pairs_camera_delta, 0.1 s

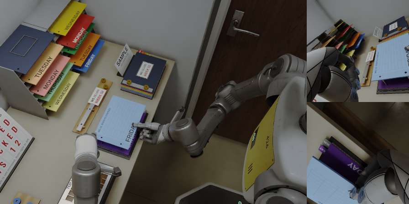R -71 98 1220, -95 -25 19, 2 54 84, 0, tips 18 45 134, 18 58 136, 7 49 68, -11 46 60. L -209 166 1046, -13 33 94, 18 94 -30, 0, tips 25 -67 94, 24 -59 109, 6 -43 69, -11 -41 63. Base. Camera 1128, 8 -57 -82

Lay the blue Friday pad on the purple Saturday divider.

R: position x=-1 y=+4 z=+6 rotation rx=+0.2 ry=+0.4 rz=-0.3 thumb thumb_x=+5 thumb_y=+40 thumb_z=-24 index index_x=+10 index_y=-43 index_z=-29 middle middle_x=+0 middle_y=-1 middle_z=+0 ring ring_x=+0 ring_y=+0 ring_z=+0 | L: position x=+0 y=+0 z=+0 thumb thumb_x=-2 thumb_y=+3 thumb_z=+9 index index_x=-1 index_y=+7 index_z=-35 middle middle_x=+0 middle_y=+0 middle_z=+0 ring ring_x=+0 ring_y=+0 ring_z=+0 | base forward=+0 left=+0 turn_left=+0.0
